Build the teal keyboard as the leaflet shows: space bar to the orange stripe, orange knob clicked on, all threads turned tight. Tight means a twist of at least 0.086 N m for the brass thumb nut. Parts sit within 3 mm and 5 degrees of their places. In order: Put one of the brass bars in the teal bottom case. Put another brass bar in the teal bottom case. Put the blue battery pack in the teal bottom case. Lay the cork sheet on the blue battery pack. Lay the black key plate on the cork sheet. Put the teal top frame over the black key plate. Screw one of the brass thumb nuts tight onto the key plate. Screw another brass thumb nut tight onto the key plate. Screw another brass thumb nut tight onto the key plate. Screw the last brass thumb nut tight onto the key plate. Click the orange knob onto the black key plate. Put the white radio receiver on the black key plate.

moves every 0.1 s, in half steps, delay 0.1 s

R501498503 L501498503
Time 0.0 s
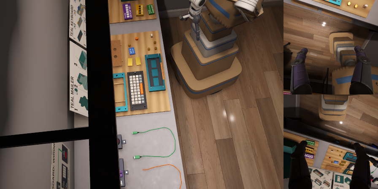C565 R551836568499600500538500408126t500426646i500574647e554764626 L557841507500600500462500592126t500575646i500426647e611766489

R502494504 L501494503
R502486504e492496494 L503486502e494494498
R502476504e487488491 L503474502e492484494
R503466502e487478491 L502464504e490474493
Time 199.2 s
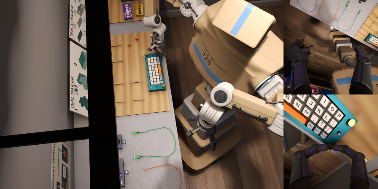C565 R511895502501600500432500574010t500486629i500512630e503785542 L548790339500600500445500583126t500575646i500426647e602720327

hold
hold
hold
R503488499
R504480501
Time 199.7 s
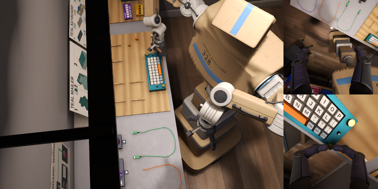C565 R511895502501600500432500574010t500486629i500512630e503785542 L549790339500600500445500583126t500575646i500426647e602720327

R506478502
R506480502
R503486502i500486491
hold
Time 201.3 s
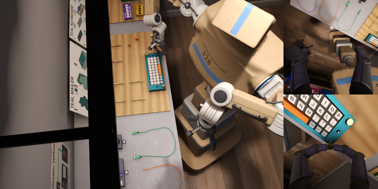C565 R512892502501600500432500574010t500486629i500512630e504783542 L548790339500600500445500583126t500575646i500426647e602720327

R503508499
R503508499
R503506499
R503504499
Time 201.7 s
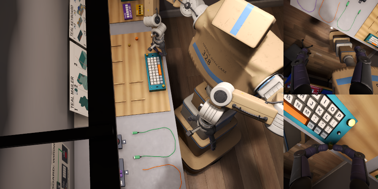C565 R511895502501600500432500574010t500486629i500512630e503785542 L548790339500600500445500583126t500575646i500426647e602720327

R503496499
hold
hold
R503498499
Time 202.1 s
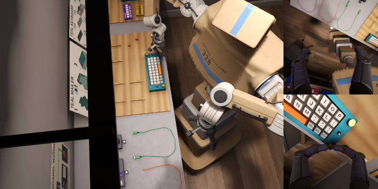C565 R511895502500600500432500574010t500486629i500512630e503785542 L548790339500600500445500583126t500575646i500426647e602720327

hold
hold
R504488501
R503478502
R505476503
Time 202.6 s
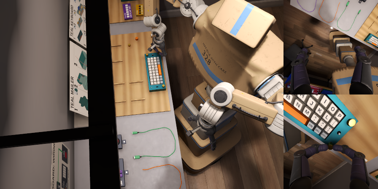C565 R512894502501600500432500574010t500486629i500512630e503784542 L548790339500600500445500583126t500575646i500426647e602720327

R506480502
R503486499
hold
hold
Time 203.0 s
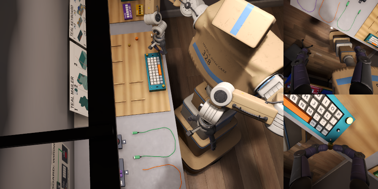C565 R512891503500600500432500573010t500486629i500512630e505782543 L549790339500600500445500583126t500575646i500426647e602720327

hold
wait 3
R503500499
R503504499
R501508498
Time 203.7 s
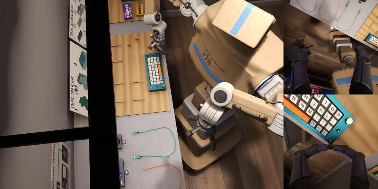C565 R512891502501600500432500574010t500486629i500512630e505782543 L549790339500600500445500583126t500575646i500426647e602720327

R501508498
R501508498
R501508498
R503508499
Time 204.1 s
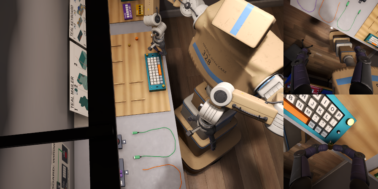C565 R512893502501600500432500574010t500486629i500512630e504784542 L548790339500600500445500583126t500575646i500426647e602720327

R503508499
R503508499
R503506499
R503496499
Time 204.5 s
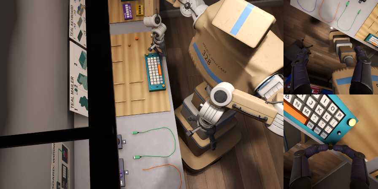C565 R512895502501600500432500574010t500486629i500513630e503785542 L549790339500600500445500583126t500575646i500426647e602720327

Rt500507497i500485492
hold
hold
hold
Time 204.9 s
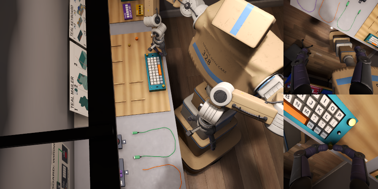C565 R512895502501600500432500574010t500486629i500512630e503785542 L548790339500600500445500583126t500575646i500426647e602720327

hold
R503488499
R503480502
R503478502
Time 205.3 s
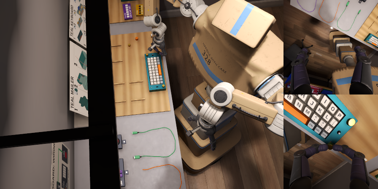C565 R512894502500600500432500573010t500485629i500512630e503784542 L548790339500600500445500583126t500575646i500426647e602720327

R504480501
R504486501
hold
hold
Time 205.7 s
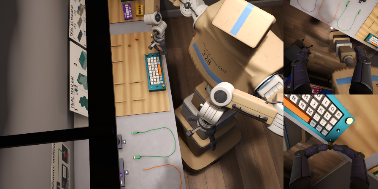C565 R512891503500600500432500573010t500485629i500512630e505782543 L549790339500600500445500583126t500575646i500426647e602720327

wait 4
R501500498
R501504498
R501506498
R499506497
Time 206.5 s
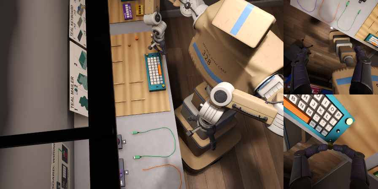C565 R512891502500600500432500574010t500485629i500512630e504783543 L548790339500600500445500583126t500575646i500426647e602720327

R499508497
R501508498
R503508499
R503508499
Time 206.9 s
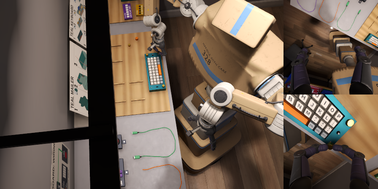C565 R511894502501600500432500574010t500485629i500512630e503784542 L548790339500600500445500583126t500575646i500426647e602720327

R503506499
R503504499
R503504499
R503504499
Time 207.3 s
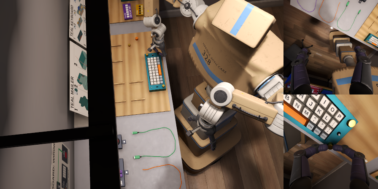C565 R511896502500600500432500574010t500485629i500512630e503785541 L548790339500600500445500583126t500575646i500426647e602720327

R503496499
hold
hold
hold
hold
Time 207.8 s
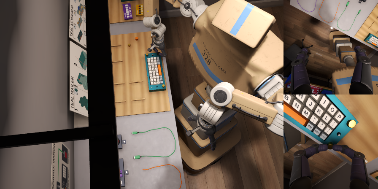C565 R511896502501600500432500574010t500485630i500512630e503785541 L548790339500600500445500583126t500575646i500426647e602720327

hold
R504498501501548503500t500509495i500484489
R504498501501598503500t500510494i500482488
R506498502502616501500t500512494i500481487
R506498502500616500500
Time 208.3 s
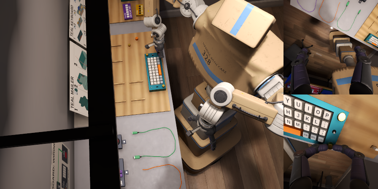C565 R511896502500600500473500596010t500485629i500512630e503785542 L548790339500600500445500583126t500575646i500426647e602720327

R506498502502618501500
R507498500502618501500
R506498499502620501500
R506498499502620501500
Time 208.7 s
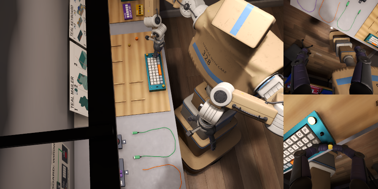C565 R511896502500600500558500581010t500486630i500512630e503786542 L548790339500600500445500583126t500575646i500426647e602720327

R506498499502616501500
R506498499500616500500
R506498499500618500500
R504498498502620501500
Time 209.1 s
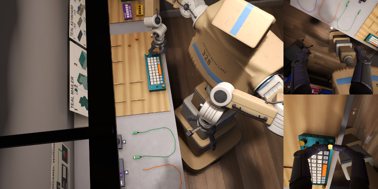C565 R512896502500600500600500507010t500485630i500512630e504786542 L548790339500600500445500583126t500575646i500426647e602720327

R504498498502618501500
R504498498500616500500
R504498498500618500500
R504498498502618501500
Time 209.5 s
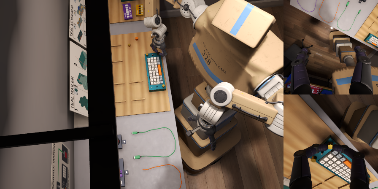C565 R512896501500600500569500427010t500485630i500512630e504786542 L548790339500600500445500583126t500575646i500426647e602720327

R502496497502620501500e493500495
R501496498499616502500
R501498498499618502500
R503498499502618501500
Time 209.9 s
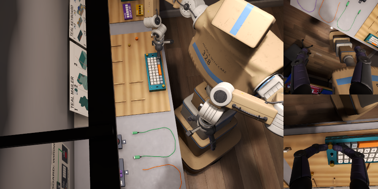C565 R511896501500600500486500401010t500486630i500512631e503786541 L548790339500600500445500583126t500575646i500426647e602720327

R503498499502618501500
R502498501499616502500
R502496501499618502500
R502496501502618501500
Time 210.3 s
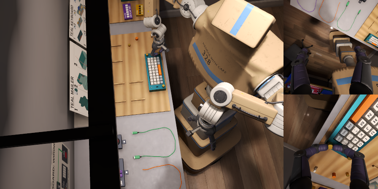C565 R511896501500600500415500448010t500486630i500512631e504786542 L548790339500600500445500583126t500575646i500426647e602720327

R502498501502620501500
R502498501501612503500
R502498501499568502500
hold
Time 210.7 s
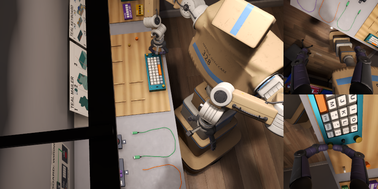C565 R511896502500600500404500527010t500486630i500512631e504786542 L548790339500600500445500583126t500575646i500426647e602720327

hold
R503496499502500501500
hold
hold
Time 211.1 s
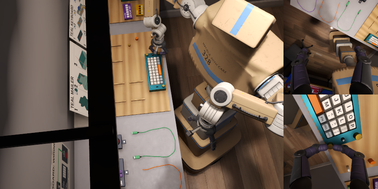C565 R511896502500600500405500532010t500486630i500512631e504786542 L548790339500600500445500583126t500575646i500426647e602720327

R503498499500498500500t500509495i500485491
R503498499500496500500t500503498i500494497
R503498499500490500500t500499500i500501500
R503498499500478500500t500497500i500503500
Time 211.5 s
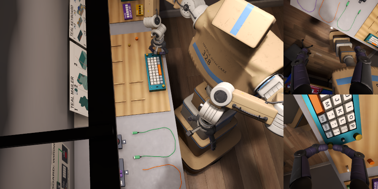C565 R511896502500600500404500529010t500486630i500512631e504786542 L549790339500600500445500583126t500575646i500426647e602720327

R503498499500442500500t500495500i500505500
R503498499498404499500
R503498499498386499500i500504500
R503496499500382500500t500501500i500502500
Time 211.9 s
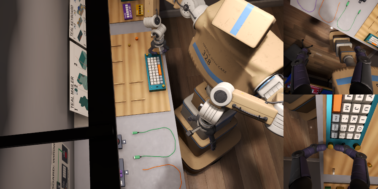C565 R511896502500600500403500477019t500481630i500516631e504786542 L548790339500600500445500583126t500575646i500426647e602720327

R503496499500384500500t500501500e493498495
R504498498498382499500
R501498498498382499500
R504498501500384500500
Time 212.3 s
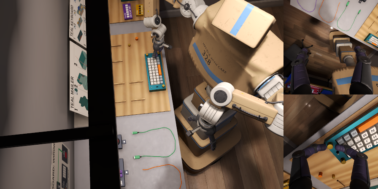C565 R511896501500600500456500410020t500482630i500518631e503786541 L548790339500600500445500583126t500575646i500426647e602720327

R504498501500384500500
R503498499501382498500
R503496499501382498500
R503496499498382499500
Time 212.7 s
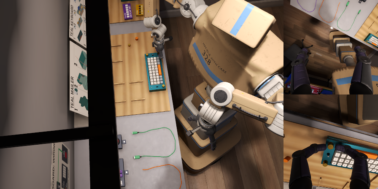C565 R511896501500600500540500409020t500482630i500518631e503786541 L549790339500600500445500583126t500575646i500426647e602720328

R504498501498382499500
R504498501500382500500
R504498501500384500500
R502498501498386499500
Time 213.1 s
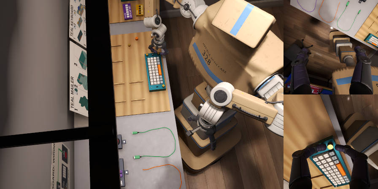C565 R512896502500600500597500474020t500482630i500518631e503786542 L548790339500600500445500583126t500575646i500426647e602720327

R502498501498386499500
R502496501500382500500
R502496501500382500500
R503498499500382500500
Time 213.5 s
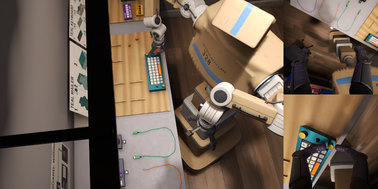C565 R511896502500600500582500557020t500482630i500518631e504786542 L548790339500600500445500583126t500575646i500426647e602720327

R503498499498382499500
R503498499498382499500e493496495
R502498501500382500500
R500496500500382500500
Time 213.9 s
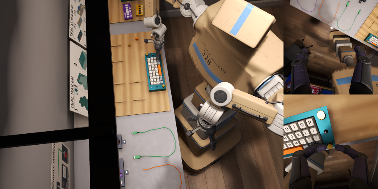C565 R511896502500600500508500600020t500482630i500518631e503786541 L549790339500600500445500583126t500575646i500426647e602720327

R503498499498382499500
R501498498498390499500
R500498500500432500500
hold
